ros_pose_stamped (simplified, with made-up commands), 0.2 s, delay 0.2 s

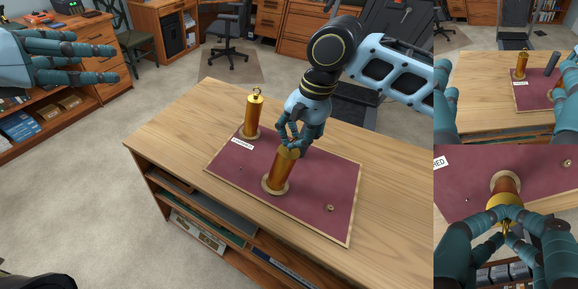R 483 -101 220, 0 0 -100, -61 -79 0, 0, tips 19 -4 130, 19 7 130, -19 4 130, -19 -7 130. L 403 286 421, 83 -47 -29, -47 -88 7, 112, tips 19 66 131, 19 -66 131, -19 -66 131, -19 66 131. Camera 130 17 561, 66 13 -74, 20 -98 0
right_pose: {position: {x: 0.4831, y: -0.1013, z: 0.2195}, orientation: {x: 0.947, y: -0.321, z: 0.002, w: 0.001}}
right_gripper: {position: 0.0000}
right_thumb: {thumb_x: 0.0186, thumb_y: -0.0037, thumb_z: 0.1303}
right_index: {index_x: 0.0186, index_y: 0.0065, index_z: 0.1302}
right_middle: {middle_x: -0.0186, middle_y: 0.0040, middle_z: 0.1305}
right_ring: {ring_x: -0.0186, ring_y: -0.0069, ring_z: 0.1302}
left_pose: {position: {x: 0.4027, y: 0.2863, z: 0.4213}, orientation: {x: 0.785, y: -0.174, z: 0.570, w: 0.171}}
left_gripper: {position: 0.1117}
left_thumb: {thumb_x: 0.0186, thumb_y: 0.0661, thumb_z: 0.1310}
left_index: {index_x: 0.0186, index_y: -0.0662, index_z: 0.1310}
left_middle: {middle_x: -0.0186, middle_y: -0.0662, middle_z: 0.1310}
left_ring: {ring_x: -0.0186, ring_y: 0.0662, ring_z: 0.1310}

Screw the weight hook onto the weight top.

right_pose: {position: {x: 0.4832, y: -0.1015, z: 0.2143}, orientation: {x: 0.918, y: -0.397, z: -0.001, w: -0.002}}
right_thumb: {thumb_x: 0.0188, thumb_y: -0.0003, thumb_z: 0.1285}
right_index: {index_x: 0.0186, index_y: 0.0010, index_z: 0.1276}
right_middle: {middle_x: -0.0186, middle_y: -0.0005, middle_z: 0.1284}
right_ring: {ring_x: -0.0186, ring_y: -0.0013, ring_z: 0.1276}
left_pose: {position: {x: 0.4026, y: 0.2862, z: 0.4214}, orientation: {x: 0.785, y: -0.174, z: 0.570, w: 0.170}}
